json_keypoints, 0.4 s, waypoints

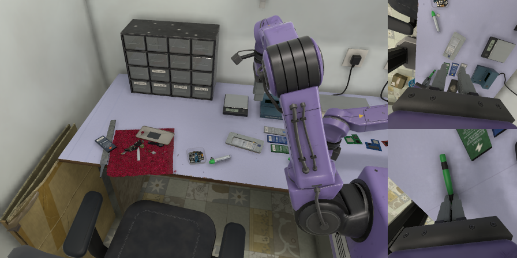R 391 131 22, 0 1 -100, 93 -37 0, 8. L 494 359 238, 0 0 -100, 100 8 0, 30. Camera -282 448 756, 73 12 -67, 16 -99 0
{"right": {"points": [390.6, 130.0, 141.6, 378.1, 135.9, 21.6, 403.6, 125.7, 21.6]}, "left": {"points": [494.1, 359.3, 357.9, 518.7, 361.2, 237.9, 469.3, 357.1, 238.0]}}

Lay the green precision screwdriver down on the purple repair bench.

{"right": {"points": [389.7, 128.6, 133.3, 380.7, 132.9, 13.3, 399.5, 125.4, 13.3]}, "left": {"points": [493.7, 359.6, 357.9, 518.5, 361.5, 237.9, 469.1, 357.3, 237.9]}}
